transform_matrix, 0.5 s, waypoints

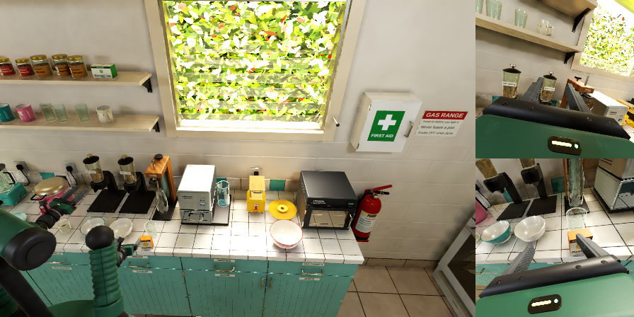R 560 -13 1026, 85 15 -50, 18 -98 0, 100. L 641 209 1335, 96 -25 11, -25 -97 0, 55. Base. Camera -358 -672 2228, 83 4 -55, 5 -100 0
right matrix: 0.494 0.180 0.851 0.560 0.093 -0.984 0.154 -0.013 0.864 0.003 -0.503 1.026; gripper: 0.100
left matrix: -0.103 -0.255 0.962 0.641 0.029 -0.967 -0.253 0.209 0.994 0.002 0.107 1.335; gripper: 0.055
base: 0.000 0.000 0.000

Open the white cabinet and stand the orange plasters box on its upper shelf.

right matrix: 0.489 0.171 0.856 0.563 0.089 -0.985 0.146 -0.033 0.868 0.005 -0.497 1.023
left matrix: -0.103 -0.255 0.961 0.641 0.029 -0.967 -0.253 0.208 0.994 0.002 0.107 1.335
